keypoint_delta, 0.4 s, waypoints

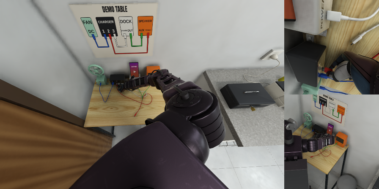R -215 671 480, -89 8 46, 2 99 -13, 0, tips 13 34 104, 13 49 105, 6 38 52, -9 36 47, -18 35 43. Base. Head -42 60. Camera 1560, 0 87 49, 100 0 0

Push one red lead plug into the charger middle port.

R501500503t503514494i503485494m500499501r501499501l501499500 B500500500 E501500
